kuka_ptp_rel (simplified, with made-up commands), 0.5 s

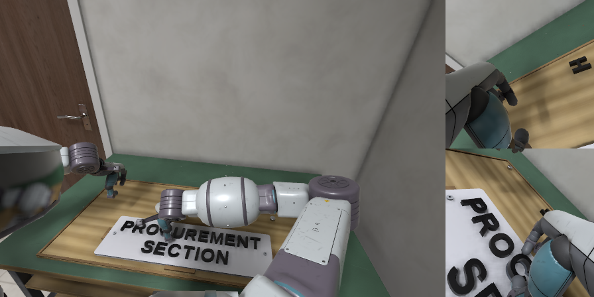R joints 105 43 -103 127 40 -66 75, 593 -20 32, 0 1 -100, 93 37 0, 25, tips 25 27 133, 25 89 135, 9 55 79. L joints 108 55 -93 115 53 -69 68, 723 204 116, -1 0 -100, -100 -1 1, 28, tips 24 -24 133, 25 -91 135, 9 -54 92. Torso joints 497. Base. Camera 28 -204 689, 89 -4 -46, -2 -100 5

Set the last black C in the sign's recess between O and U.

R: PTP_REL {A1 -0.56, A2 -0.04, A3 -0.12, A4 -0.24, A5 -0.64, A6 0.20, A7 0.08}
R: GRIP(9.8)
L: GRIP(28.2)
